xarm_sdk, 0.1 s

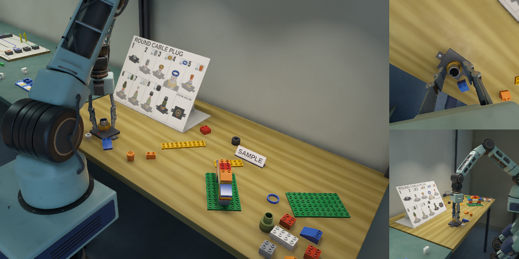R 437 318 51, 0 0 -100, 71 -70 0, 53. Base. Camera -255 -509 661, 73 45 -52, 56 -83 6
arm.set_servo_cartesian([436.8, 317.8, 51.4, 179.8, 0.0, 45.4])
arm.set_gripper_position(324)
base.move(0.0, 0.0, 0.0)

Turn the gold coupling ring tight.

arm.set_servo_cartesian([437.3, 317.5, 51.5, 179.7, 0.1, 45.2])
